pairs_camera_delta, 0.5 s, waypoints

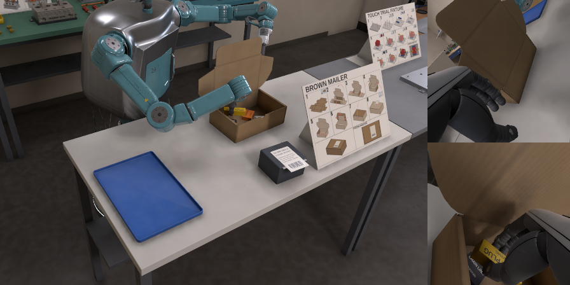R 70 -129 1560, -5 68 73, 7 -73 68, 19, tips 15 29 125, 21 62 126, 5 64 126. L 198 -363 1759, -7 89 45, 8 -45 89, 36, tips 15 -21 125, 21 -72 126, 4 -72 125. Base. Camera 905, 6 -80 -60

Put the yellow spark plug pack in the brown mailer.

R: position x=-2 y=+33 z=+25 rotation rx=+0.0 ry=+0.1 rz=-0.1 grip=-15 thumb thumb_x=+1 thumb_y=+10 thumb_z=-3 index index_x=+0 index_y=-6 index_z=-2 middle middle_x=+0 middle_y=-4 middle_z=-1 | L: position x=+0 y=+0 z=+0 grip=+1 thumb thumb_x=+0 thumb_y=+0 thumb_z=+0 index index_x=+0 index_y=+0 index_z=+0 middle middle_x=+0 middle_y=+0 middle_z=+0 | base forward=+0 left=+0 turn_left=+0.0
